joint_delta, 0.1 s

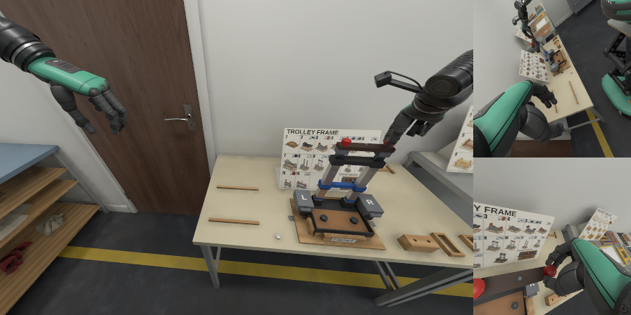R joints 125 67 -114 97 68 -79 70, 547 -406 1122, 1 1 -100, 77 -64 0, 18, tips 14 31 124, 24 64 125, 6 64 125, -9 40 59, -21 40 53. L joints 71 69 -31 93 117 -106 -47, 408 334 1212, 0 0 -100, -17 99 0, 38, tips 15 -20 125, 24 -73 125, 7 -74 126, -10 -40 66, -21 -39 60. Torso joints 308. Base. Head 5 35. Camera 115 7 1376, 78 7 -62, 9 -100 -1

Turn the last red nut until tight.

R486398486425509352748498t501501500i500500500r500500501l500500501 L502499500499500498501500t500501500m500500500r500500499l500500500 T499 B500500500
